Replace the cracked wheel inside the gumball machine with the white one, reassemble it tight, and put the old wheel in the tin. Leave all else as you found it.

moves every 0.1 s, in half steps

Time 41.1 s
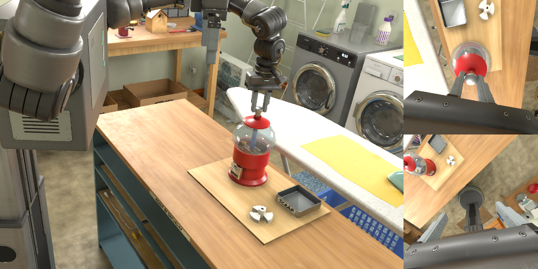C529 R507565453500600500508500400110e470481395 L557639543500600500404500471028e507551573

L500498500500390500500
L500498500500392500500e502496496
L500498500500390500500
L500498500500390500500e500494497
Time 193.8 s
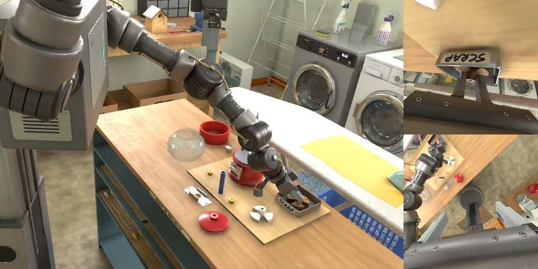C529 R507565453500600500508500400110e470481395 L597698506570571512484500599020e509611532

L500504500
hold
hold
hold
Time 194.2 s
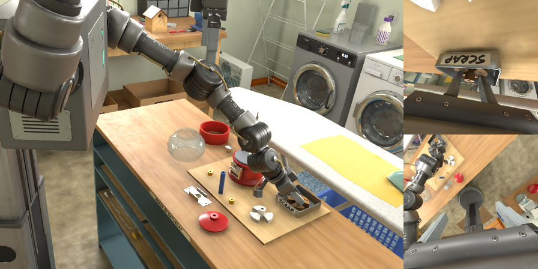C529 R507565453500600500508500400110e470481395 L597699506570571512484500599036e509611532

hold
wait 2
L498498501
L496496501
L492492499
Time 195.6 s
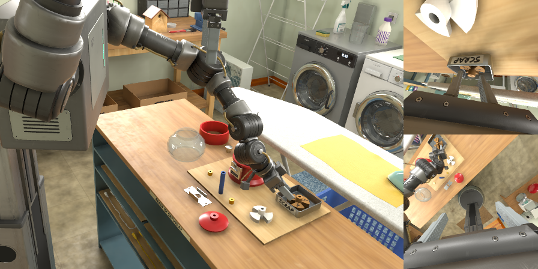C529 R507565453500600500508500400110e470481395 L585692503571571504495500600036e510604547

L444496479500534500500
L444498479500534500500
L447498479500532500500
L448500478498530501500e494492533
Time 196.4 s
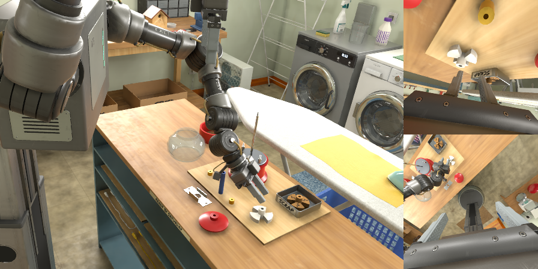C529 R507565453500600500508500400110e470481395 L563691494565571473538500592036e507600563

L469500487500518500500e488508520
L476502489500516500500e488510517
L481500492500512500500e490508516
L488500494500508500500
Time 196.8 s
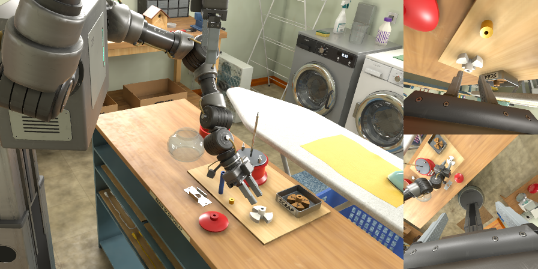C529 R507565453500600500508500400110e470481395 L558692492562571466549499587036e505602567

L492500496
L496500498500502500500
hold
hold
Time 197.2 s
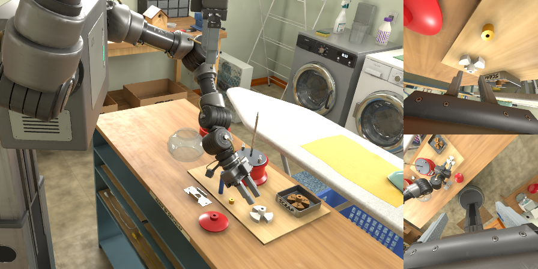C529 R507565453500600500508500400110e470481395 L557692491561571465551499586036e505602567

hold
hold
L503500500
L504502499497500500500
L506506495
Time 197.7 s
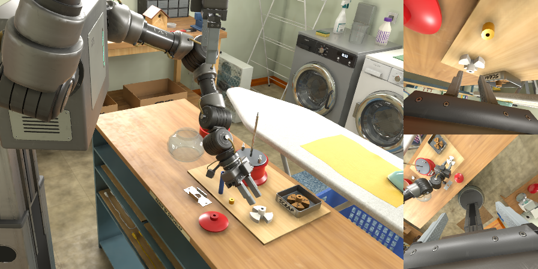C529 R507565453500600500508500400110e470481395 L557692491561570464551500586036e505602567

L508512494500500500500
L512516490
L517518489
L518520490
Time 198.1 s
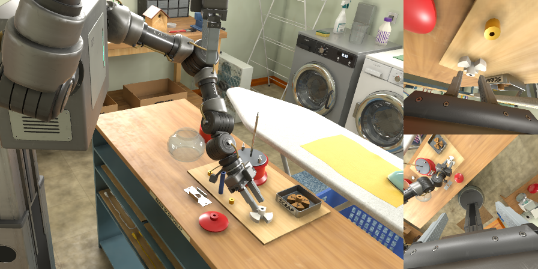C529 R507565453500600500508500400110e470481395 L560696489561571464551500586036e505605564

L518520490
L514516491
L509512492
L506508495
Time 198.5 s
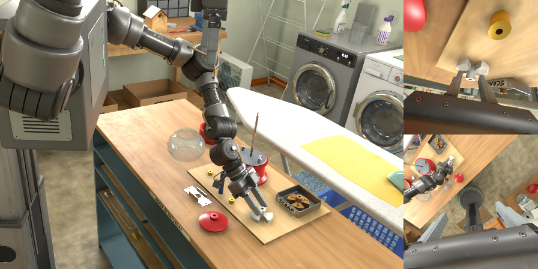C529 R507565453500600500508500400110e470481395 L563699487561571464551500586036e505607560

L505504496
hold
L500500500
L500500500500500500480
hold
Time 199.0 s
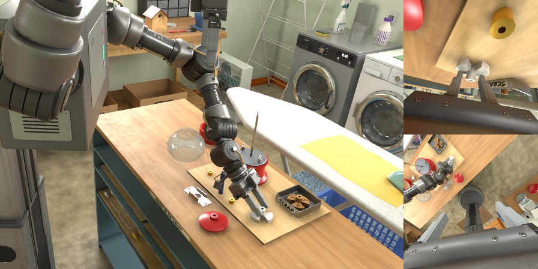C529 R507565453500600500508500400110e470481395 L564699487561570464551500586036e506608559

L500500500
hold
hold
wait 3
L498490501
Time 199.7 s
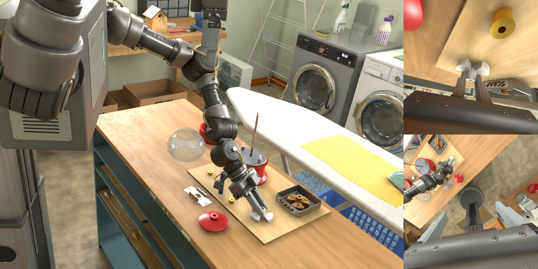C529 R507565453500600500508500400110e470481395 L564699487561571464551500586020e506608559

L500476503
L500458510
L498442520
L495428535
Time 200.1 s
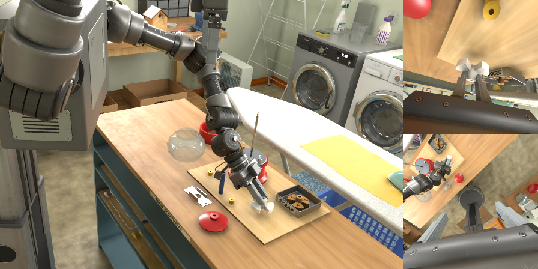C529 R507565452500600500508500400110e470481395 L563689490561570464551500586020e506602564

L496420549
L495416558e492428563
L495416558
L495416558
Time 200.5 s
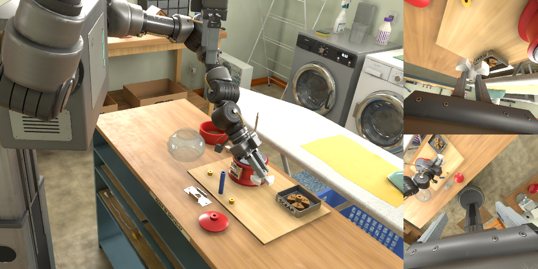C529 R507565453500600500508500400110e470481395 L562671503561570464551500586020e504588577

L495416558
L494414559
L494414559
L497414559e465428549
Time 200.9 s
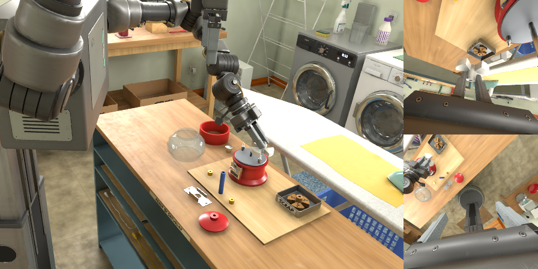C529 R507565453500600500508500400110e470481395 L561653515561570464551500586020e497574590

L497418557e461434544
L496424552e462448542
Re498498501 L495434545e464456535
L496446537
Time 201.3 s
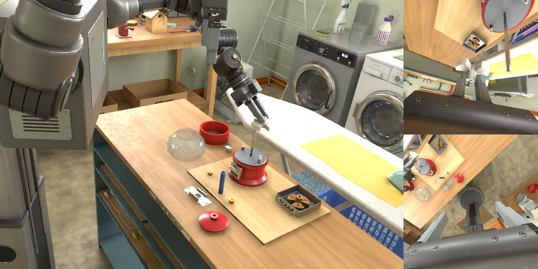C529 R507565453500600500508500400110e470480395 L560637526561570464551500586020e489562599

L497460528
L500470518
L500484513
hold
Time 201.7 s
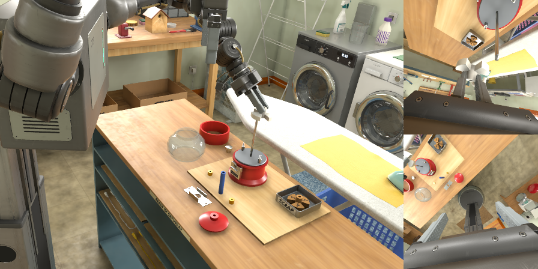C529 R507565453500600500508500400110e470481395 L560632530561570464551500586020e485558603

hold
hold
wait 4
L498498501
L499498506
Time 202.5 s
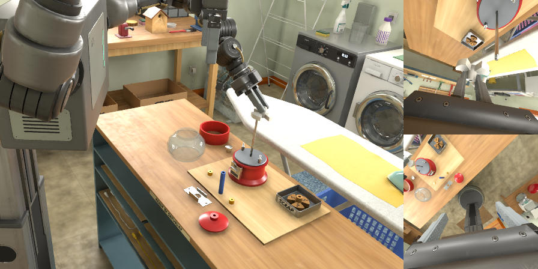C529 R507565453500600500508500400110e470481395 L560632530561571464551500586020e485558603

L499500511
L498500517
L498502523
L498502530
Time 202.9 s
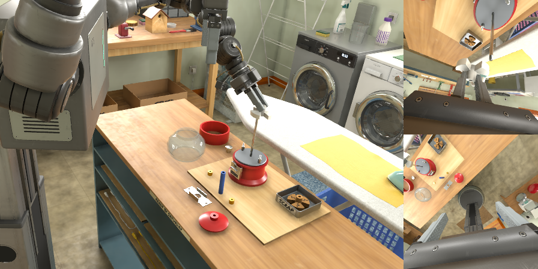C529 R507565453500600500508500400110e470481395 L560632533561570464551500586020e482558605

L496502534
L496502537
L497506531
L497508525
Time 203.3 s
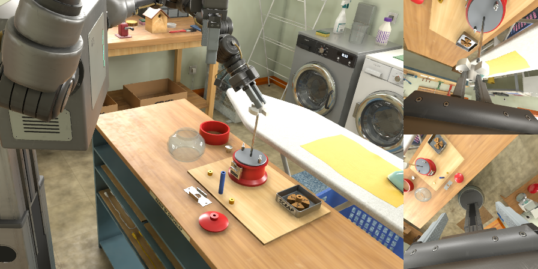C529 R507565453500600500508500400110e470481395 L559633541561570464551500586020e477560609

L500512516
L499514506
L500514500
L500512500
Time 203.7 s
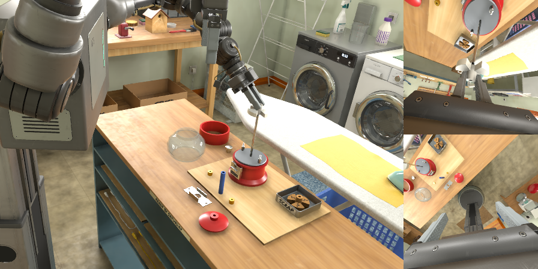C529 R507565453500600500508500400110e470481395 L559636543561571464551500586020e476562609

L500508500
L500504500
hold
hold
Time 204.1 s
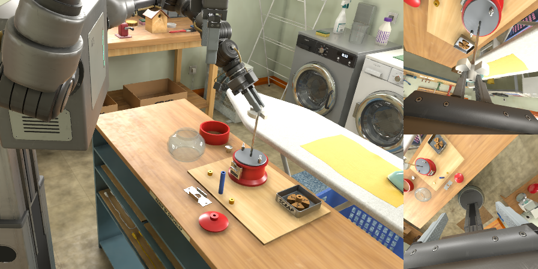C529 R507565453500600500508500400110e470481395 L559637543561570464551500586020e477562609

hold
L499506498
L499514498e503498497
L500528500e511510494
L500540500
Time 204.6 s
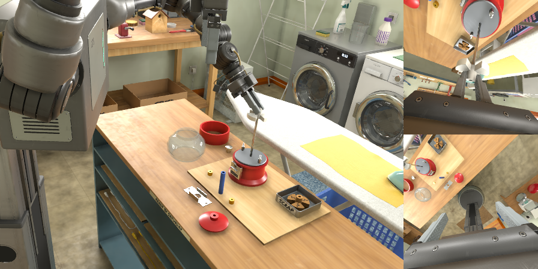C529 R507565453500600500508500400110e470481396 L559640543561571464551500586020e478563609

L500558500
L498572501
L498582501
L500588500
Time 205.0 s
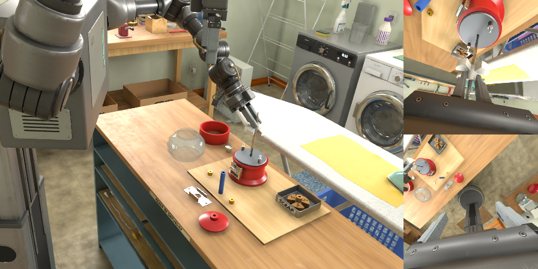C529 R507565453500600500508500400110e470480395 L559655543561571464551500586020e480572607

L500590500e517550483
L500588500
L500574500
L499556498
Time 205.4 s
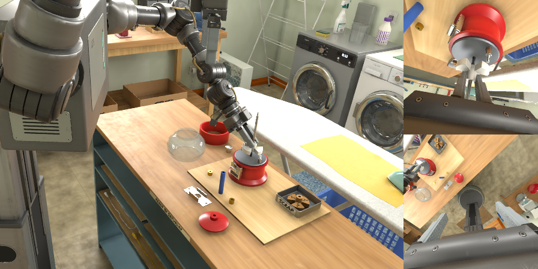C529 R507565453500600500508500400110e469481395 L559674543561570464551500586020e483584603

L498534501
L498516501
hold
L499500498
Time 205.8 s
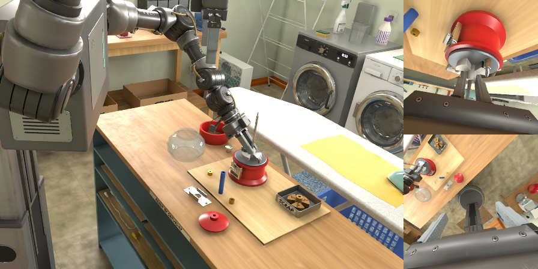C529 R507565453500600500508500400110e469481395 L559678543561570464551500586020e484587602

hold
hold
L500500500501500502516
hold
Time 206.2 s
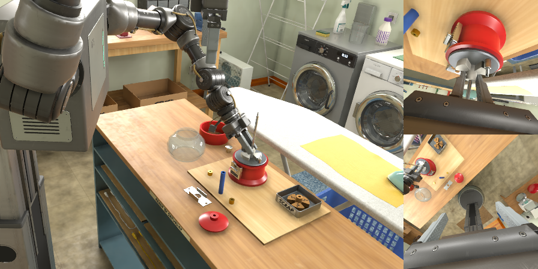C529 R507565453500600500508500400110e469481395 L559678543561571464551500586031e484587602

hold
L500500500
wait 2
L498498501
L497496503
L493492503
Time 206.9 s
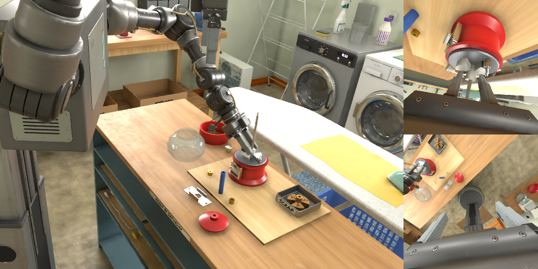C529 R507565453500600500508500400110e469481396 L558678543561571464551500586036e484586602

L488488504
L486484509e475504517
L484482508e472502520
L481480508499502498500e478492518
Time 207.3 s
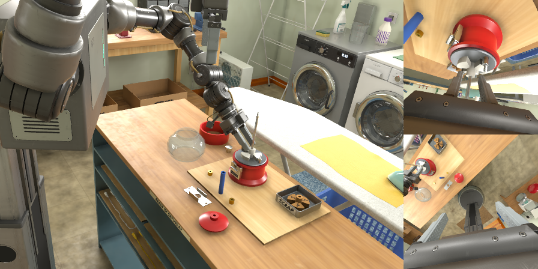C529 R507565453500600500508500400110e470481395 L556675545561571464551500586036e479586606

L480480504
L476480496500504500500
L474482490500504500503
L472486484500504500500
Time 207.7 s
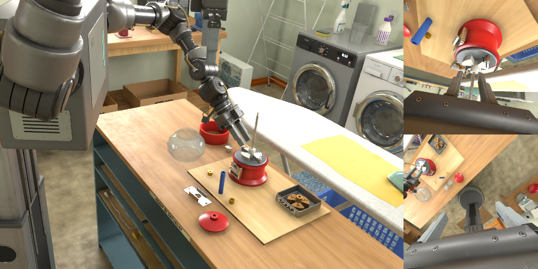C529 R507565453500600500508500400110e470481395 L551671544560570463553500585036e476583609

L469490481500506500500
L464498478500508500500
L457508473500510500503
L448520468500512500500
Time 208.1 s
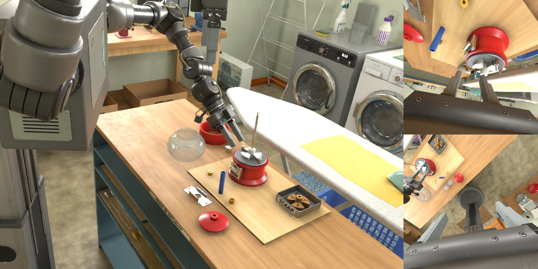C529 R507565453500600500508500400110e470481395 L543670539558571460557500582042e474584610

L441530463500512500504
L433544459500514500500
L428552456500516500504e498538491
L423558452500518500500e491552489
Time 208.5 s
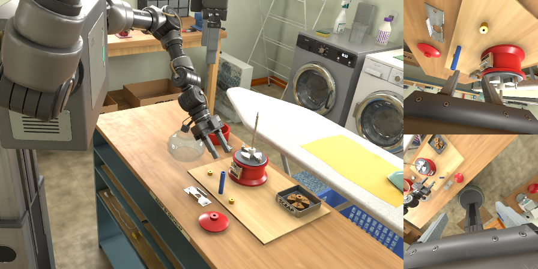C529 R507565453500600500508500400110e470481395 L529679531554571454566500576050e472591609

L423558452500518500503e482560491
L425556455500516500500
L434548460498514501500
L448538468498512501500
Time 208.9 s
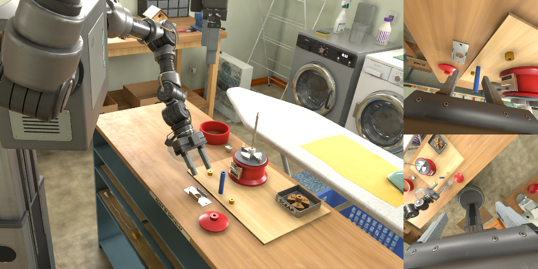C529 R507565453500600500508500400110e470481395 L513691521547571448574500567053e469603607

L459530474500508500500
L473522483500506500500
L484514490500504500503
L492506496
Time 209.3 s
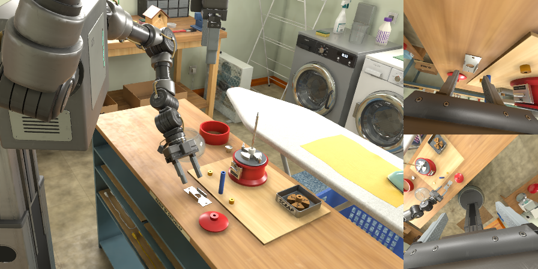C529 R507565453500600500508500400110e470481395 L507696517545571445577500563053e469607605

hold
hold
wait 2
L503502497
L503504495
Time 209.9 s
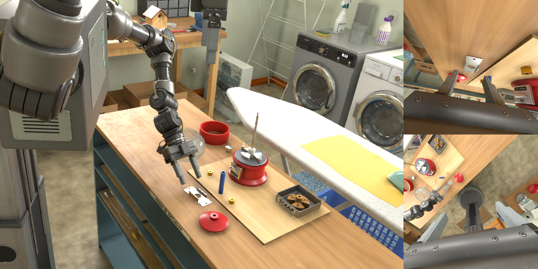C529 R507565453500600500508500400110e470481395 L507696517545571445577500563056e469608605

L507508492
L508512491
L511516486
L513520481
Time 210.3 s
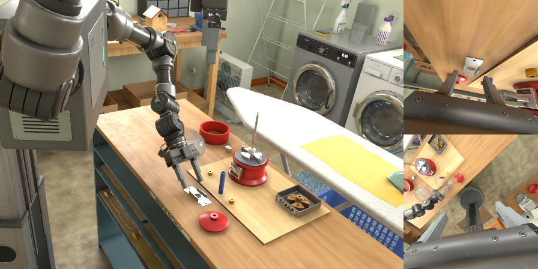C529 R507565453500600500508500400110e470481395 L508699515545571445577500563056e470610602

L515522483
L515522483
L513518484
L510514487
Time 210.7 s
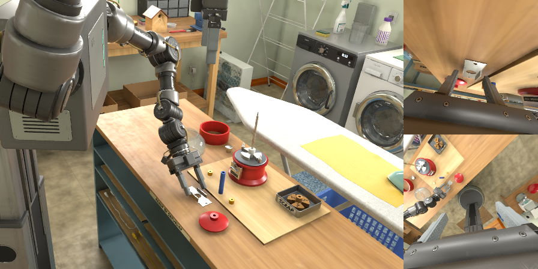C529 R507565453500600500508500400110e470481395 L511703511545571445578500563056e473614598

L507510492
L503506495
hold
hold
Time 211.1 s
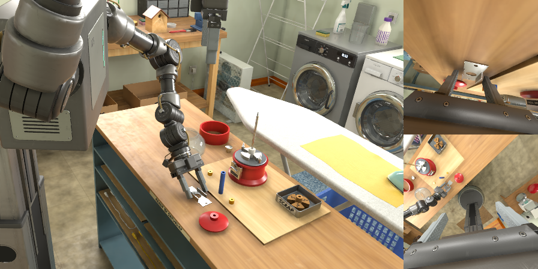C529 R507565453500600500508500400110e470481395 L513705510545571445577500563056e474615596

L498500501500500500476
hold
L500500500
hold
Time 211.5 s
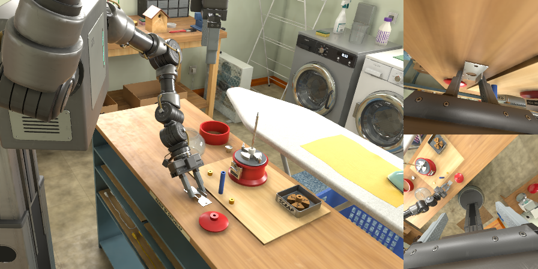C529 R507565453500600500508500400110e470481395 L512705510545571445577500563037e474615597

hold
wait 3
L500488500
L500472500
L505450503e507466518
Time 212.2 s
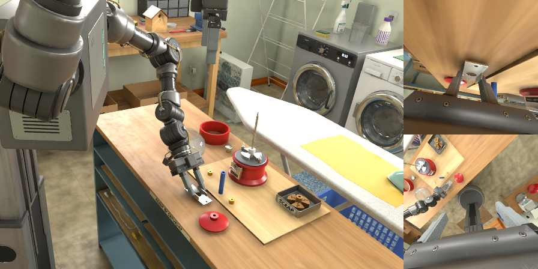C529 R507565453500600500508500400110e470481395 L513702510545571445577500563037e474613598

L511430507e509450524
L520414515e507434531
L527402517499502498500e504426533
L529396520500504500500
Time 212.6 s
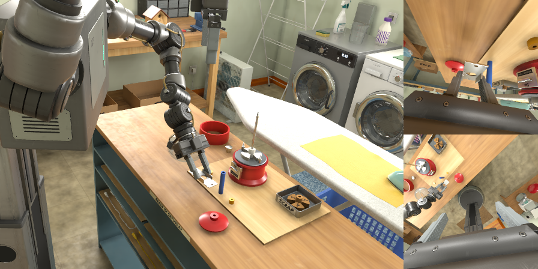C529 R507565453500600500508500400110e470481395 L516685513545570445578500563037e476600604

L529396520500504500500
L530396522498504501500
L529398520498504501500
L529396520500504500500e492420519
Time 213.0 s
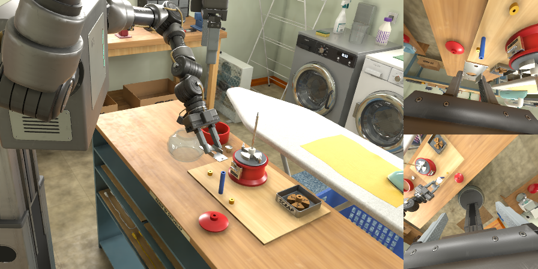C529 R507565453500600500508500400110e470481395 L523663517543570443579500561037e474584610

L530400522e494420512
L537410527500502500500e492428509
L541424528501504502500e490450510
L549436535e489460506
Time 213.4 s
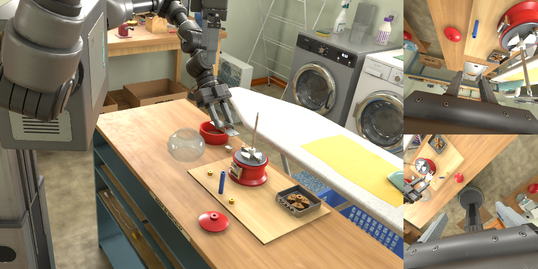C529 R507565452500600500508500400110e470481395 L530643523542571443581500559037e472569613

L556452540500502500500e496468501
L566470547499502498500
L572484550500502500500
L569494547500502500500
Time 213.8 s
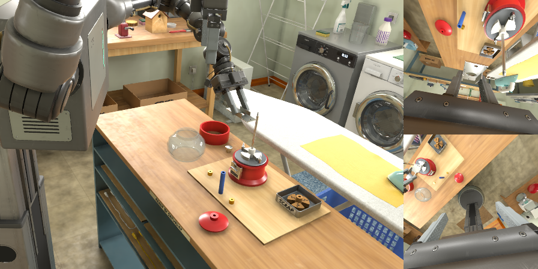C529 R507565453500600500508500400110e470481395 L544636533540571442582501557037e472564612

L564498544502502499500
L552500538
L538498528500502500500
L525500518
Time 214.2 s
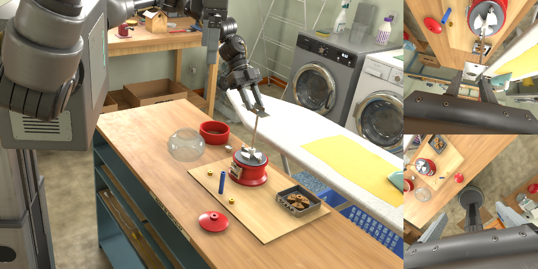C529 R507565453500600500508500400110e470481395 L555635541539571441583500556037e475564610

L514500511
L507500505
hold
L500500500
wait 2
